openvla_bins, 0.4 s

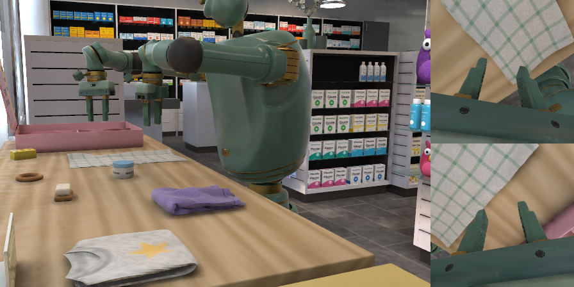R -395 -87 1446, 3 100 4, -97 2 24, 43. L -199 -70 1362, -4 98 20, 49 -16 85, 43. Base. Camera 267, 1 -99 -15

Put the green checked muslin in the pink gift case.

152 122 130 128 72 125 100 112 126 102 129 181 141 99 128 128 128
